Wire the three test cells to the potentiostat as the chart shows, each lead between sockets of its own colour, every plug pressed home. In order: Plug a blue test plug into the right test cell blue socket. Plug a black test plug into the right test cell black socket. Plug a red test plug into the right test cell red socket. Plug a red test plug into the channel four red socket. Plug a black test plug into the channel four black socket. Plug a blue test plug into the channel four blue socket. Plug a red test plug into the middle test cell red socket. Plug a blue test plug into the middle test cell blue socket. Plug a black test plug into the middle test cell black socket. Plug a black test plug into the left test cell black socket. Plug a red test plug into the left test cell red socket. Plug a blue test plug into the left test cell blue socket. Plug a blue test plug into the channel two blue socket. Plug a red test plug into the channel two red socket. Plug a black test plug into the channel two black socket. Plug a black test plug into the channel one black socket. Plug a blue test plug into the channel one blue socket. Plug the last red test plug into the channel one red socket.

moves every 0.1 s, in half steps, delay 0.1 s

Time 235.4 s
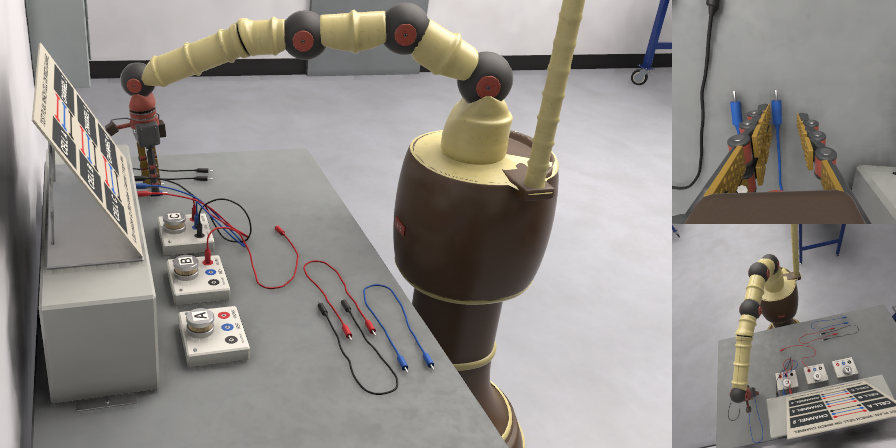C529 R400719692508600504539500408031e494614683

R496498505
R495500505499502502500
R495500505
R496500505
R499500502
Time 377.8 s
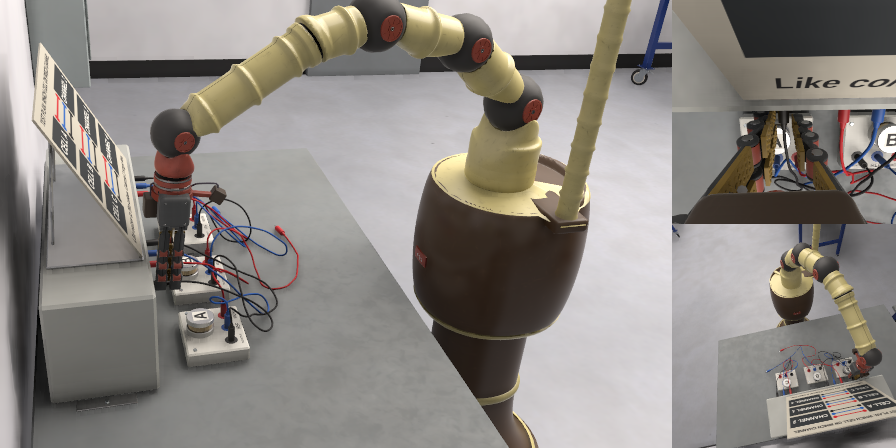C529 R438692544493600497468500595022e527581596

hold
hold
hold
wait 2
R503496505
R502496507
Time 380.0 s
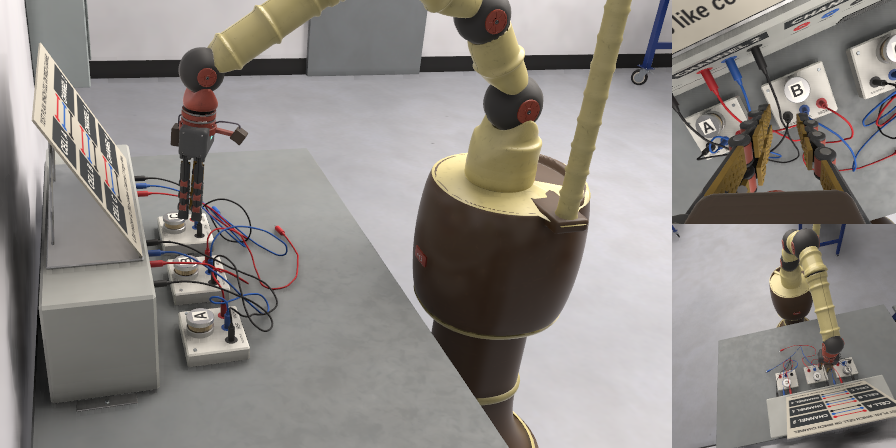C529 R443678589493600500509501600030e536558620

R504506623502534501500
R504504623502536501500
R504504625502536501500
R504506625502534499500
R504506623502534499500
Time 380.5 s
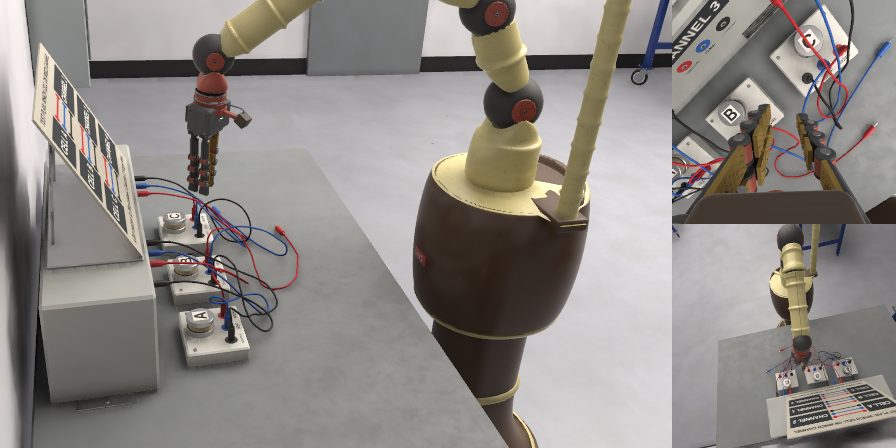C529 R444679622493600502541501591030e537554634

R502506623502536501500
R503512621501536502500
R504526617502536501500
R505548605502534501500
R505572590502532501500
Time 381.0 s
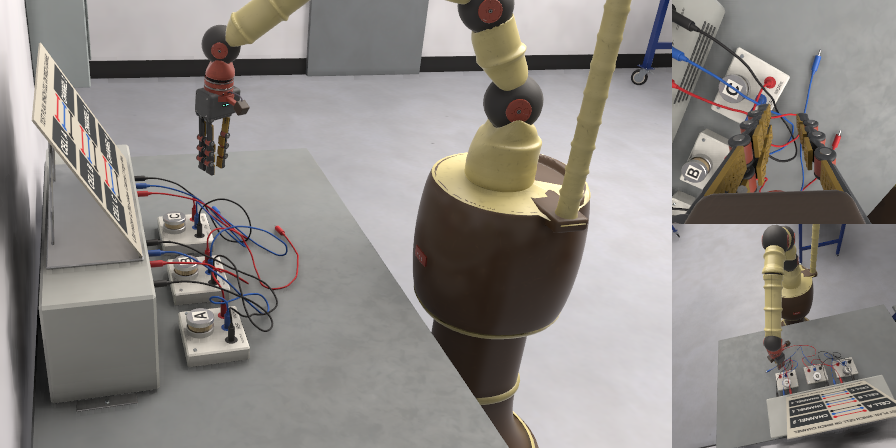C529 R445684655494600505569500573030e536555649

R502592569502526501500
R501602550502522501500
R504600530502516501500
R504584516501512502500
R503562505
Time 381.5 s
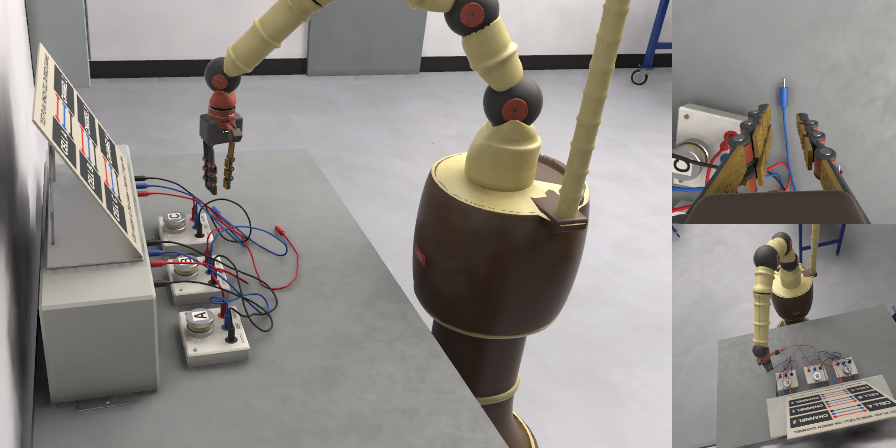C529 R445708673497600506584500554030e526569658

R504544499
R503522497
R501504498
hold
hold
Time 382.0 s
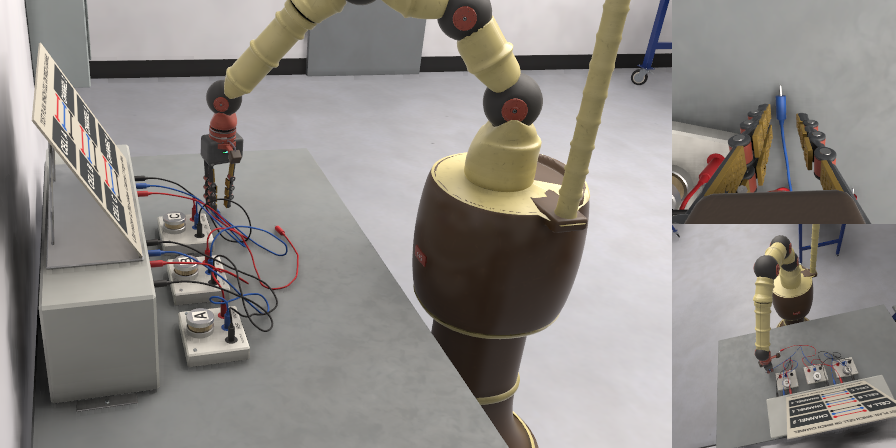C529 R445719674496600507585500552030e522575658

hold
hold
R503498495
hold
R503496497
hold
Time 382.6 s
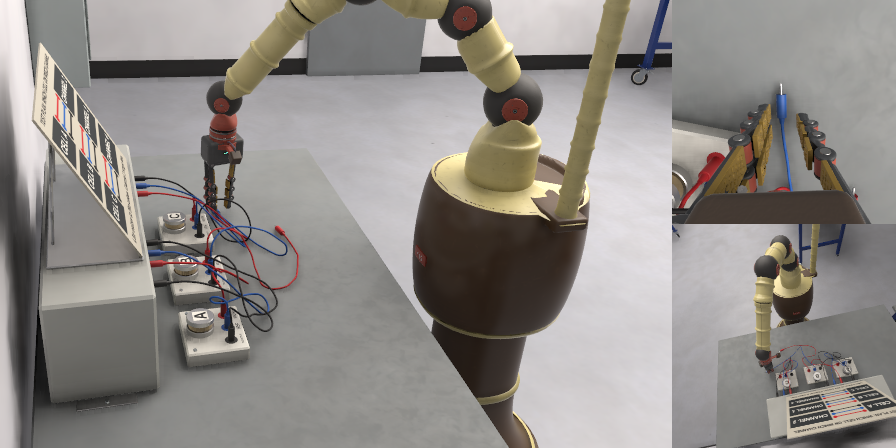C529 R446719673496600507585500552030e522575658

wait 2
R498500499502502501500
R496502499502504501500
R497506497502504501500
R501506498
R502508499
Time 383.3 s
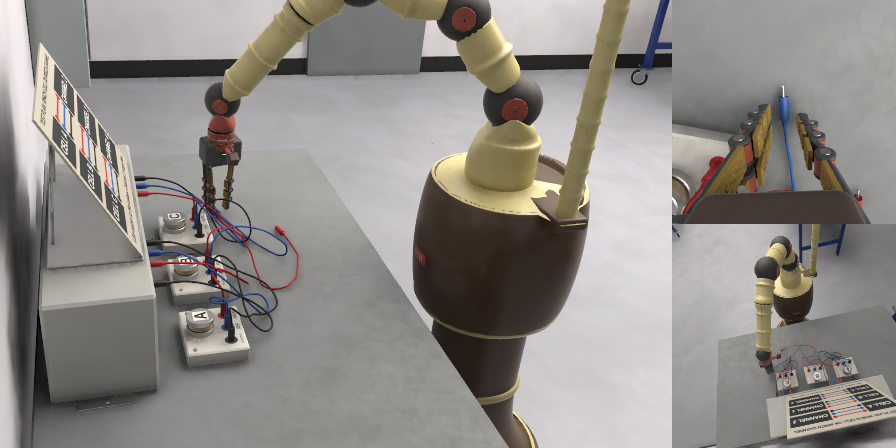C529 R445721673496600508586500550030e521576658

R502506499
R502506499
R502506499
R502508499
R502508501
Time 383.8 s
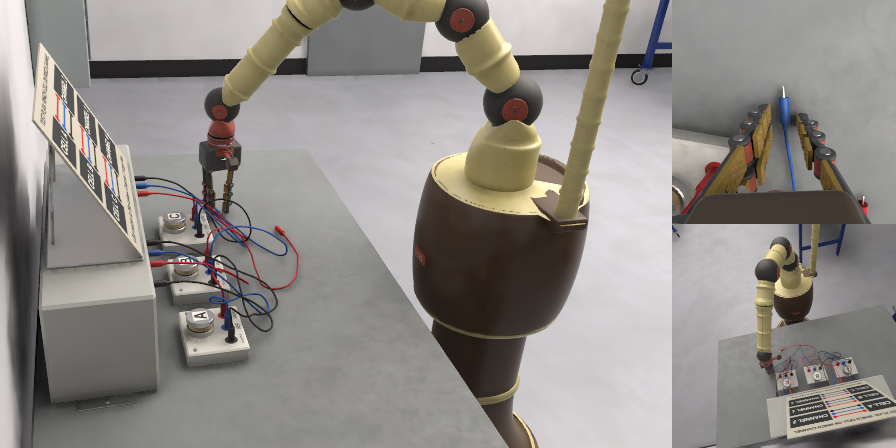C529 R445723673496600508587500550030e520578658

R502496499
hold
hold
hold
hold
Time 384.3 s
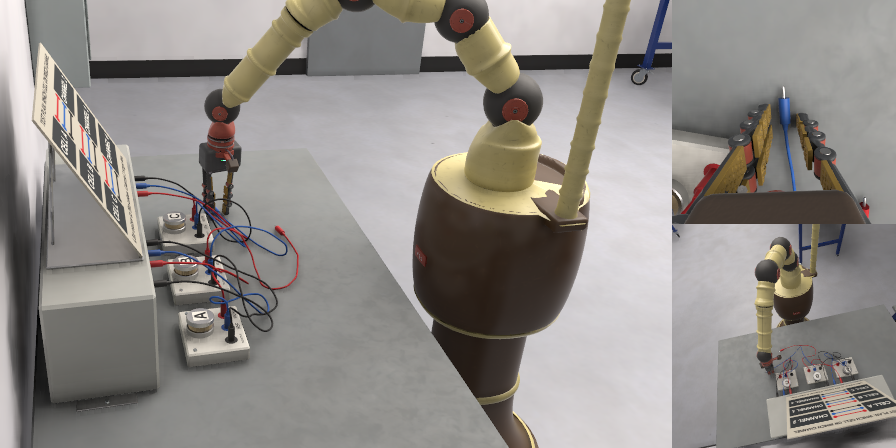C529 R445724673496600508587500550030e520579658

hold
R502496499500500500470
hold
hold
hold
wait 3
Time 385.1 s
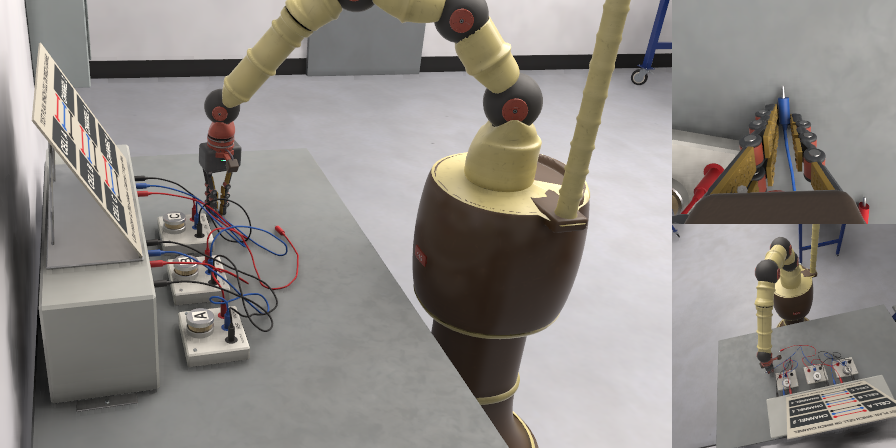C529 R445724673496600508587500550012e520579658

hold
hold
hold
R507472498500496500500
R510444494500494500500
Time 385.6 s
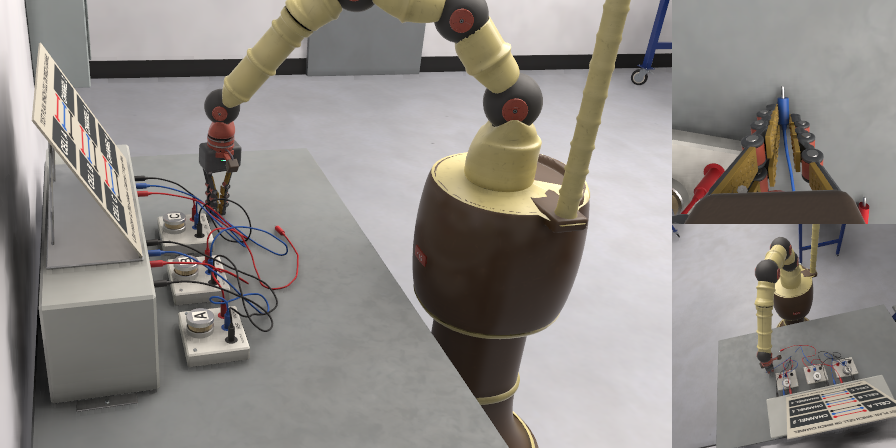C529 R445724673496600508587500550012e520579658

R513414489500490500500
R520400487500488500500
R523386483500486500500
R527382478501486498500
R537386469501484496500
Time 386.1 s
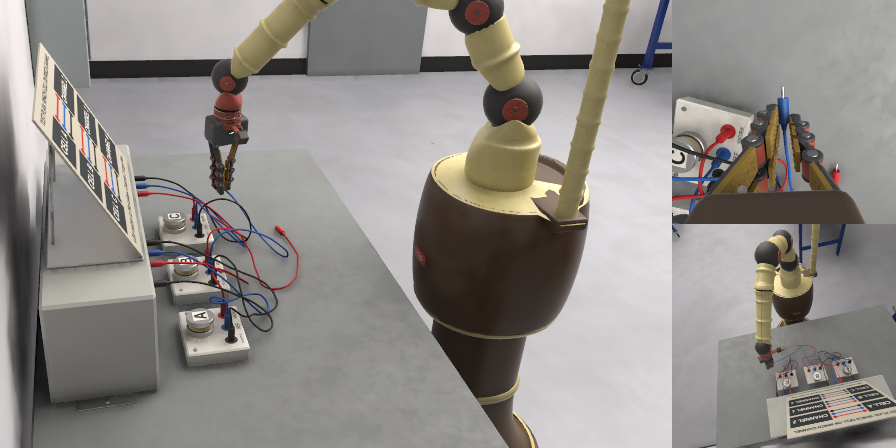C529 R448702670494600507581501558012e531563656

R553398458499482498500
R567418441499478498500
R576438425499476498500
R568456409501472498500
R553468394501468498500
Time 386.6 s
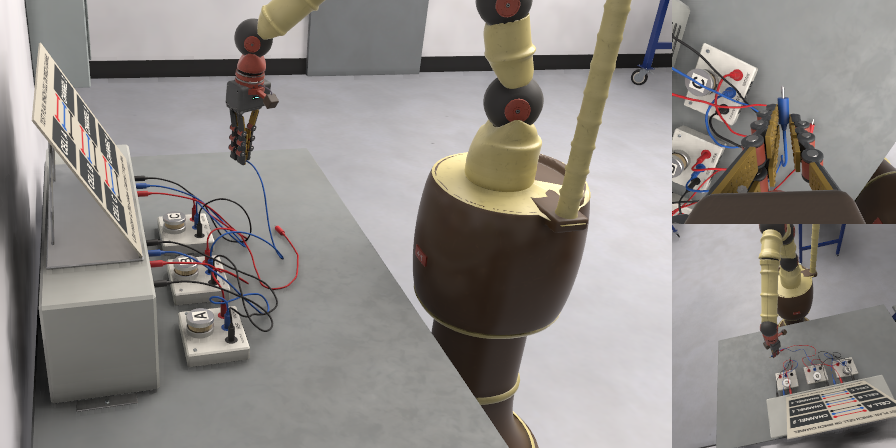C529 R463678657492600506569501572012e551545649

R535478383499464496500
R522484378499464498500
R514488378499464498500
R514488378498464499500
R512488377496464499500
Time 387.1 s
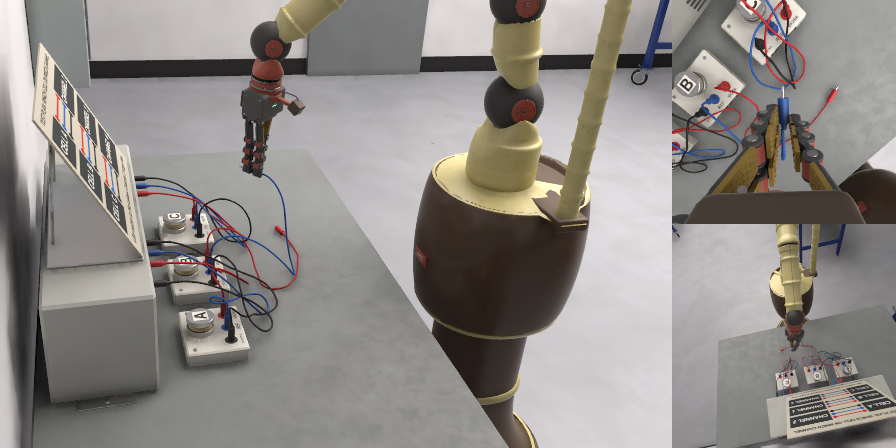C529 R471673627492600505543499590012e559540637

R512490377496464499500
R508494376498464499500
R504498377498464499500
R497506379498466499500
R488516381498468499500
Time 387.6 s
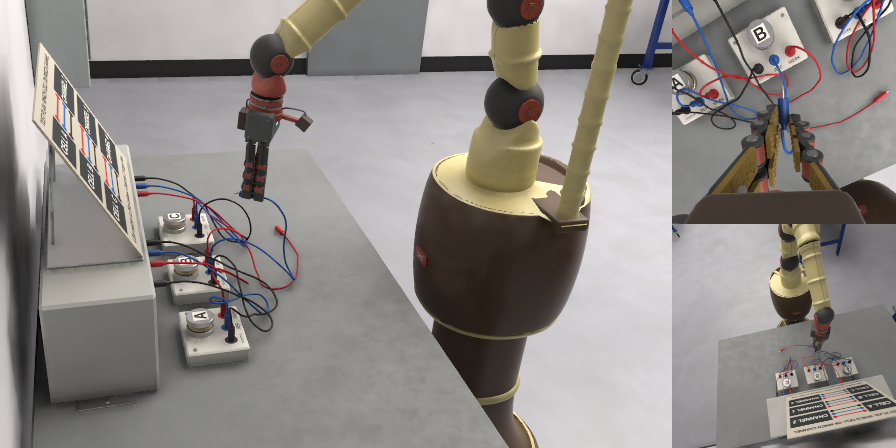C529 R473671593491600502512499599012e558542625

R479528385498470499500
R472536389498472501500
R467540392496474501500
R464542393496476501500
R460546396498478501500
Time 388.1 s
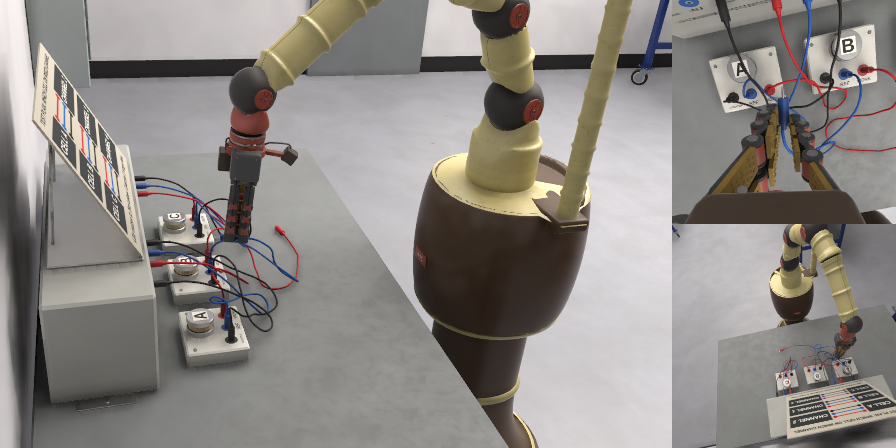C529 R466679562492600500485499599012e548554609

R456544401498480501500
R451538419498484501500
R448528438497490503500
R452518462
R462508481
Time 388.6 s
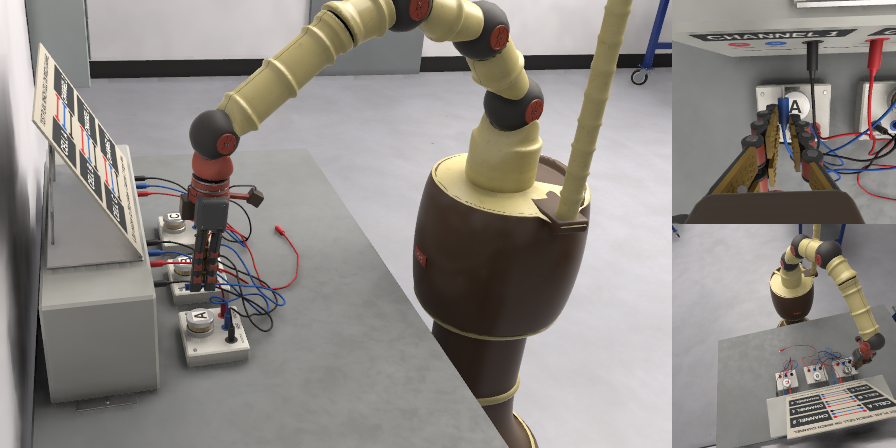C529 R453690538492600498469500595012e536573594

R478502496
hold
hold
hold
hold
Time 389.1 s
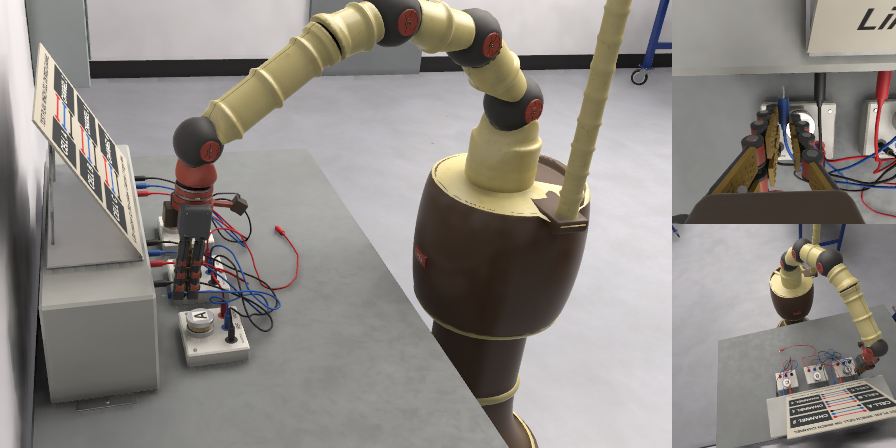C529 R447692536491600497469500595012e533578592

hold
R501496504
R500496506
hold
R501496504
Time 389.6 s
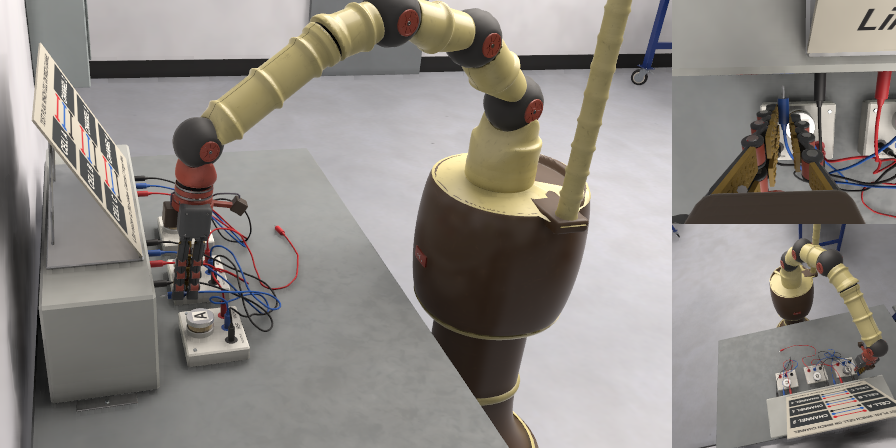C529 R447692536491600497469500595012e533578592

hold
hold
R499496502
R496496501
R494496498
R492496498
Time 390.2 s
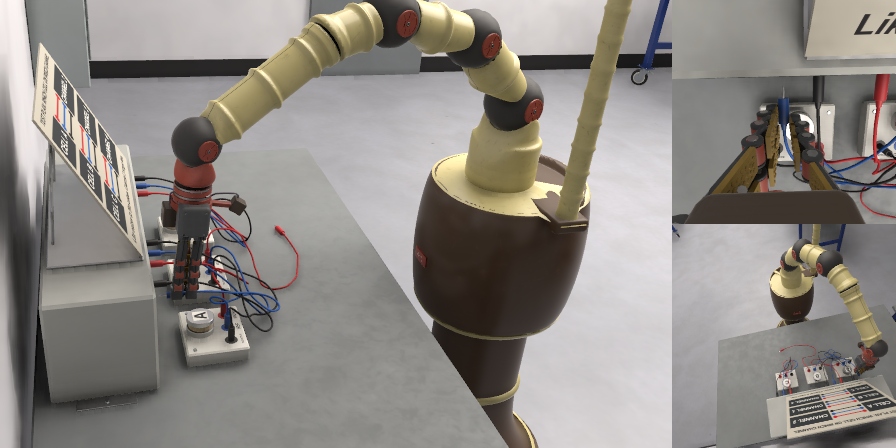C529 R446692536491600497469500595012e532578592

R492496500
R492494500
R492494500
R494496500
R492498500
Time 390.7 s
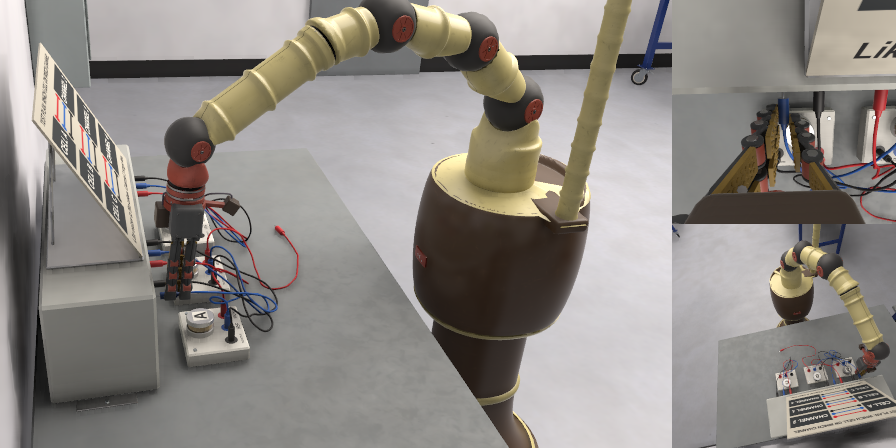C529 R444692535491600497469500595012e531581592

R492496500
R490494499
R488494499
R488492499
R486492498
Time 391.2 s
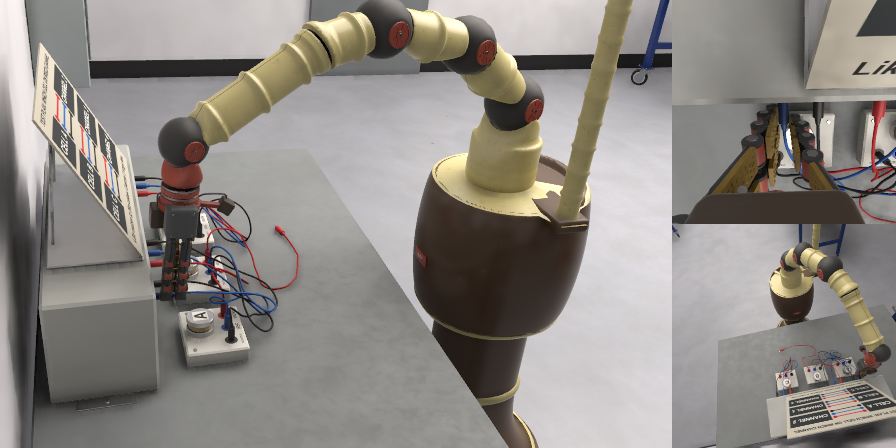C529 R442692534492600497469500595012e529583591

R482492497
R480492497
R482492497
R480492497
R477492494
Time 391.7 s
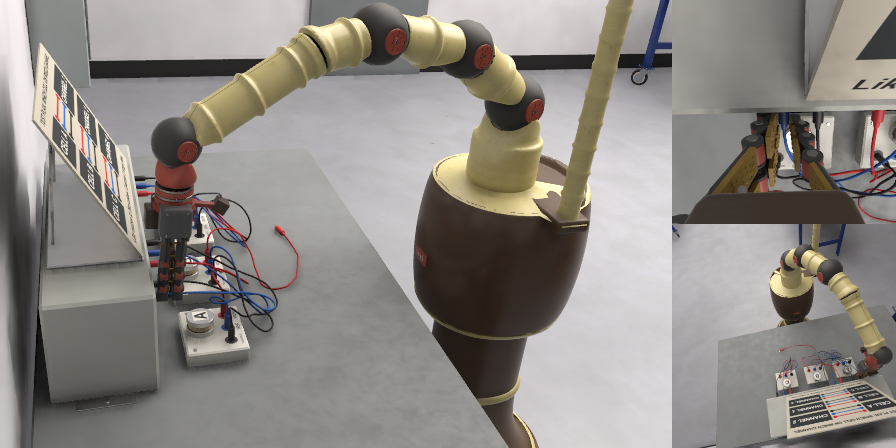C529 R441692534493600498469500595012e527586590

R501498502500500500500
hold
hold
hold
hold
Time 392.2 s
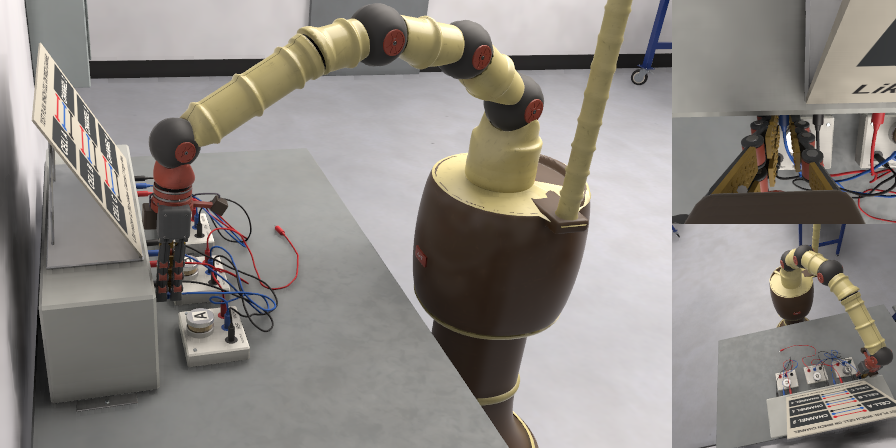C529 R440692534494600498469500595012e527586590

hold
hold
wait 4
R505496503500500500511
hold
hold
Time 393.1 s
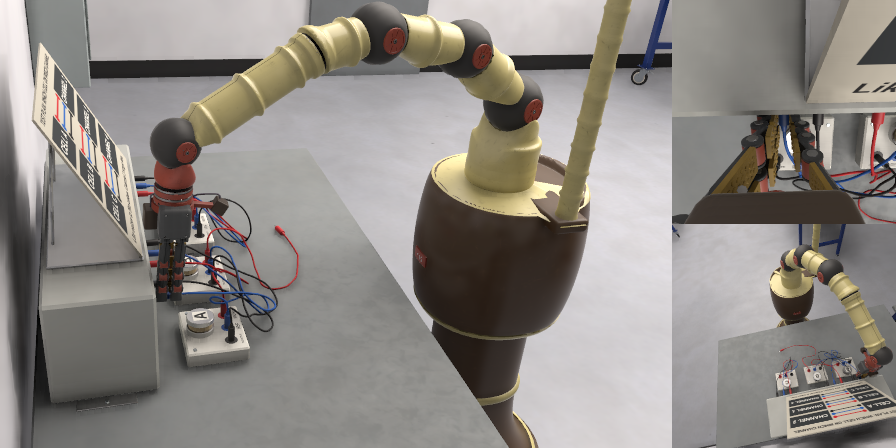C529 R440692534493600498469500595012e528585590

hold
hold
hold
hold
R501496504
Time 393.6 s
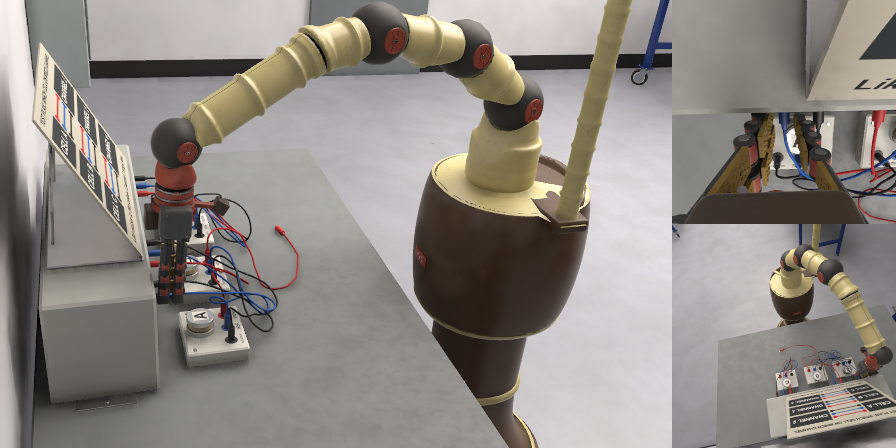C529 R441692534493600498469500595023e528586590

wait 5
R503496503
hold
R503494503
hold
hold
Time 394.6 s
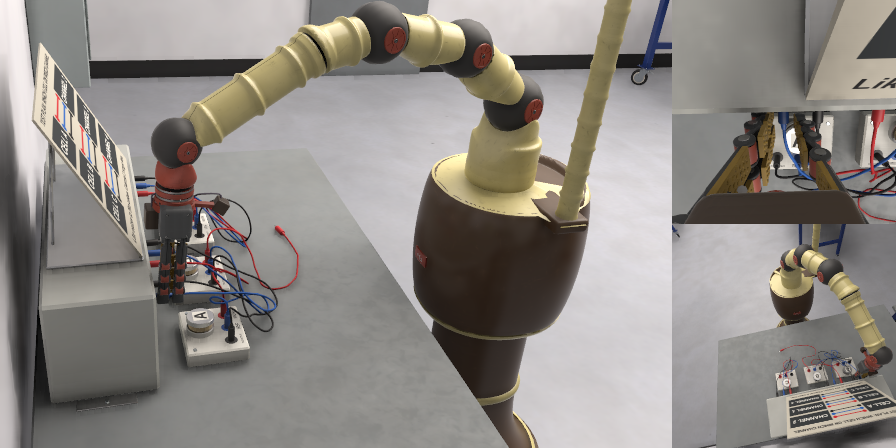C529 R441692534493600498469500595023e528585591

R509472505500500500507
R516446510
R525426530499506502500
R537428555500512500500
R542446584498518499500
